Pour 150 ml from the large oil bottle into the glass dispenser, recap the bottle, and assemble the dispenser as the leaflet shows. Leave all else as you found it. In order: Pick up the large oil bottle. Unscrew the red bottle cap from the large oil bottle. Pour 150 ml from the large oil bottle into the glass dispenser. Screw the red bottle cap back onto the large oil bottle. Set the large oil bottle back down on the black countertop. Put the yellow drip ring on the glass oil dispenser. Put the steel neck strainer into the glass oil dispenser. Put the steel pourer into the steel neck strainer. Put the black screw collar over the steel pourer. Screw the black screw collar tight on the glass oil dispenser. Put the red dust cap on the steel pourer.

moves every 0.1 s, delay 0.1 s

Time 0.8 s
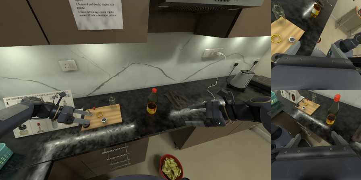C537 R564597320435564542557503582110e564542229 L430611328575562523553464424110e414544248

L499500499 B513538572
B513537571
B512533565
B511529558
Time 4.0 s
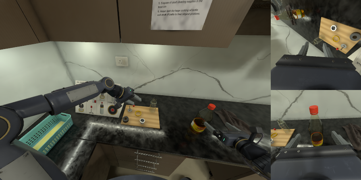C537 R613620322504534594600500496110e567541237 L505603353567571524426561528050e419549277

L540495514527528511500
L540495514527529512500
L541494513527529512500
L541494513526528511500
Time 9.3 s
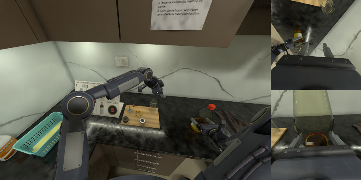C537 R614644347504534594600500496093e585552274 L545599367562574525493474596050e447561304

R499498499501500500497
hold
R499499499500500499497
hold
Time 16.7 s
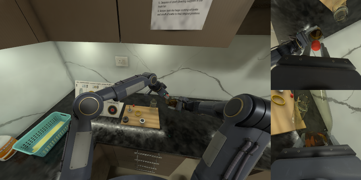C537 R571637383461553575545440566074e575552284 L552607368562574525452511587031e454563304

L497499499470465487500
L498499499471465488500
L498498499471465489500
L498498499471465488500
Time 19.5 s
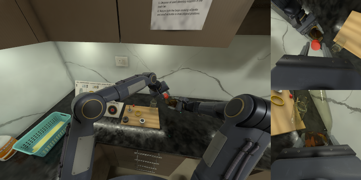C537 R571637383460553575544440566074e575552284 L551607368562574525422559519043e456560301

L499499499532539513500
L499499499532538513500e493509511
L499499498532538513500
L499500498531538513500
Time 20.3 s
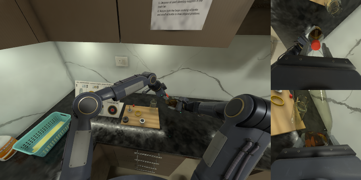C537 R571637383460553575544440566074e575552284 L551607368562574525501468595043e451566308

L499499499532538513500
L499499499531537513500
L499499499526531510500
L499499498519523508500
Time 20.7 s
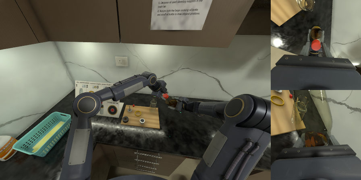C537 R571637383460553575544440566074e575552284 L551607368562575525554437555043e449569311

L499499498510512504500
L499499499504504501500
hold
L498499499500500500482
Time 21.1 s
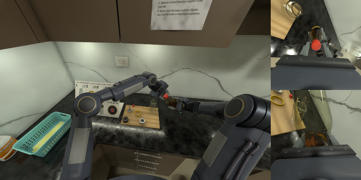C537 R571637383460553575544440566074e575552284 L551607368562575525565434536043e449570311

hold
hold
hold
hold
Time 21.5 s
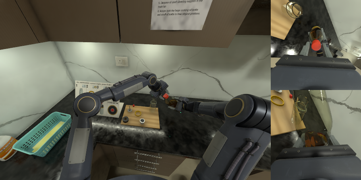C537 R571637382460553575544440566074e575552284 L551607369562575525565434536032e449570311

hold
L499499498499498499500
L499499498492491497493
L499499498485482494504
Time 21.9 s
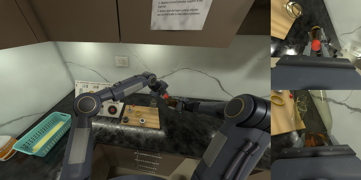C537 R571637382460553575544439566074e575552284 L551607368562574525563434540031e449569311

L499499499477473490500
L499499498471465488500
L499499498469462487500
R500497498500500500500 L499499498469462487500
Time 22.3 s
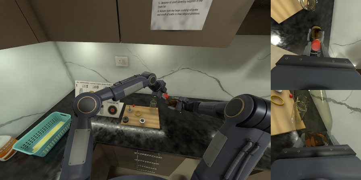C537 R571637382460553575544440566074e575552284 L551607368562574525526451583031e451566308

L498499499468462487500
L498499499468461487500e505497496
R499498499 L498499499468462487500
L498499499468461487500
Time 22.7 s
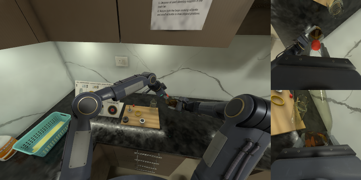C537 R571636382460553575544440567074e575552284 L551606368563574524466497594031e452564306

L498499499468461488500
L499499498468462488500
L498499499468462488500
L498499499469462488500
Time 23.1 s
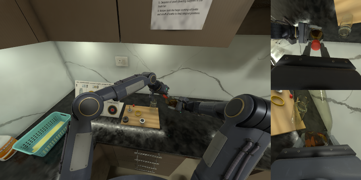C537 R571636383460554574544440567074e575552284 L551606368563574525426546550031e455561302

L498499499468461487500
L498499498468461487500
L498499498468463488500
L498499498468462488500
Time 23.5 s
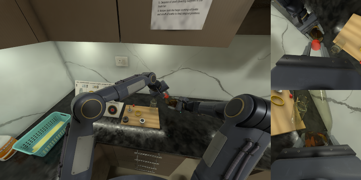C537 R571636383460554574544440567074e575552284 L551606369563574525434568468031e458558298

L498499498467461487500
L498500498469463488500
L498499499474469490500
L498499499481477492500
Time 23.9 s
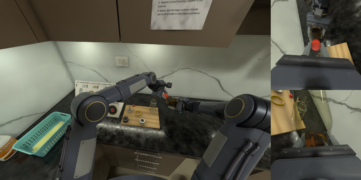C537 R571636383461554575544440566074e575552284 L551606368562574525473551418031e462556295

L497498499489487495500
L497497498
L497497498500499500500
hold
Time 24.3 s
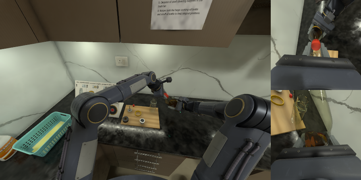C537 R571636383461554575544440567074e575552284 L550605368562574525489540409031e462556294

hold
hold
L496496498
L493493496
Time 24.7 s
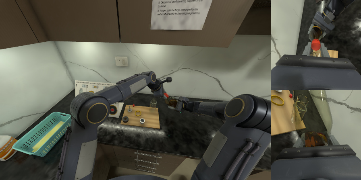C537 R571636383461554575544440567074e575552284 L550605368562574525490540409031e462556294

L486490493500499499500
L478488490499498497500
R499498500 L469488487498496493500
R499498502501500498500 L462493485497493490500
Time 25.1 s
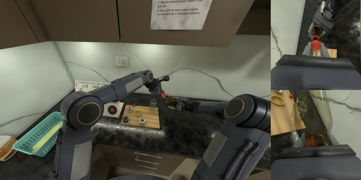C537 R571636383460553575545440567074e575552284 L543601365564572526493539408031e452551289

R499498504502499496500 L459503488495491488500
R499497507502499495500 L460514493494491487500
R499498510502499494500 L461526501494491485500
R498498512503499493500 L464534506494491485500
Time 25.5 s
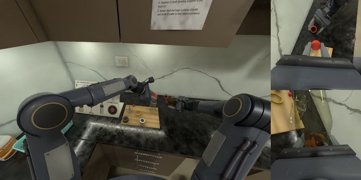C537 R571636386462554575541437566074e575553286 L526604362573561531513532406031e434549285

R499498516504498492500 L467538508494492485500
R499497518505497491500 L467540509494493484500e451533528
R499497521505497489500 L467540510494493484500e446544530
R498497523506498488500 L466540511493493484500e445553527
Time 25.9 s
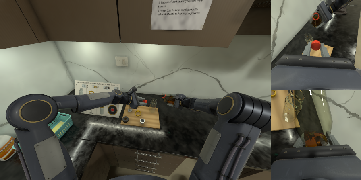C537 R571637394466554577530429563074e573555291 L512622366581546535530518406031e413562295

R498498523506498488500 L470534509494494486500
R499497524506497488500 L475529507495494488500
R499497522506497489500 L482520505497496492500
R500497519505497490500 L489512503498498495500
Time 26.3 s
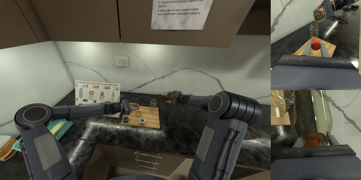C537 R571636406472553580512419557074e572559296 L500637371586532539541502409031e397582301

R501497516505498491500 L495505500
R499497513504498493500
R500498510503499495500
R500498507503499496500
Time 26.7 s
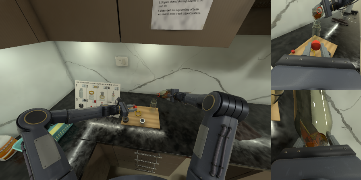C537 R571636412475552582503416554074e571561300 L498638371586531540542500409031e395584301

R500497505502500497500
R500497502501500498500
R499498500501500498500
R500498499
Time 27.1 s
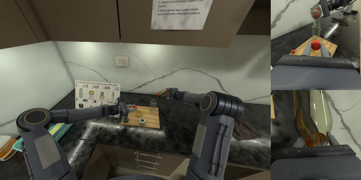C537 R571636414476551583499415552074e571562301 L498638371586531540542500409031e395584301

hold
hold
hold
L500500499
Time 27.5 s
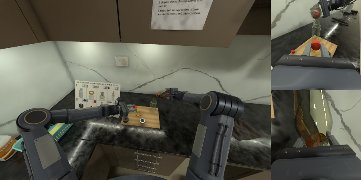C537 R571636414477551583499415552074e571562301 L498638371586531540542500409031e395584301

hold
L500500499
hold
hold
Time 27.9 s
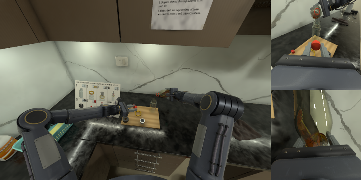C537 R571636414477551583499415552074e571562301 L498639371586531539542500409031e395584302

hold
R500499498501499499500
R500499498502499499500
R500498498502500498500e499501502
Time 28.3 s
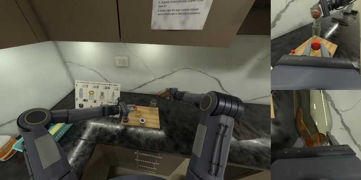C537 R571636414476550583498414551074e572562301 L498639371586531540542500409031e395584302

R500497499502500497500
R500496499503500495500
R501496499503500494500
R500495499504500494500
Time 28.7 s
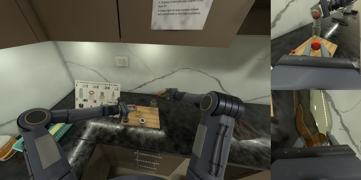C537 R571636414479549585494413549074e572562301 L498639371586531540542500409031e395584302

R499493499505500493500
R500492498504500493500
R500491498504500493500
R500491499504500494500
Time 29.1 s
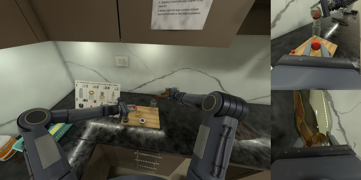C537 R571633414483546587485411544074e572560299 L498639371586531539542500409031e395584302

R500491499503500495500
R500492499502500495500
R500493499502500496500
R499494499502500498500
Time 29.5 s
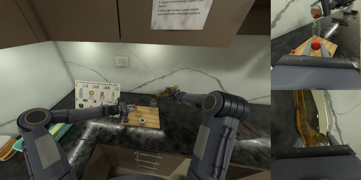C537 R571631414487544589478411540074e570559298 L498639371586531540542500409031e395584302

R500496498
R500497498
hold
hold
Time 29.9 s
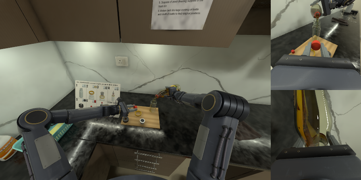C537 R571630414487543590477411539074e570559298 L498639371586531540542500409031e395584302

hold
hold
R500497499501500499500
R500495499501500498500
